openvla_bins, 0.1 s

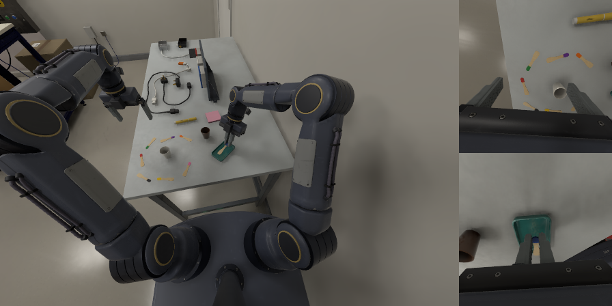R -7 -48 720, -23 75 62, 78 52 -34, 11. L -386 -146 624, 0 55 83, 100 -6 4, 110. Camera 618, 0 -55 -84

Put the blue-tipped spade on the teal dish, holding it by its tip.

128 128 128 128 128 128 1 128 128 128 128 128 128 255
